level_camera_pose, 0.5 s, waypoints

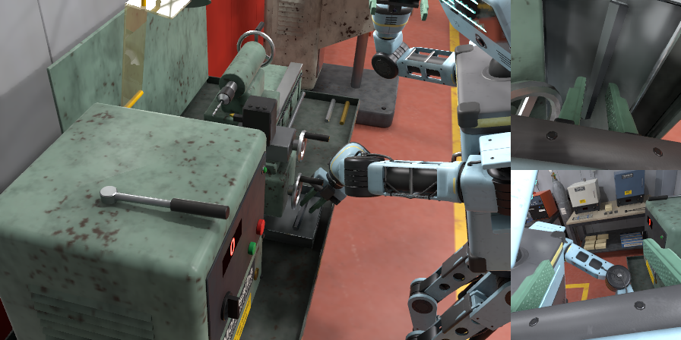R 354 477 1266, -16 13 -98, -99 -4 15, 110. L 187 1110 1281, -59 81 -1, 79 57 -24, 26. Camera 1874, 1 60 80, 100 -2 0
R589619567484513402401496515110 L547777570441581499579557476026

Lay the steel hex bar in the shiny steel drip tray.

R589619566 L562760568439579500577559476041
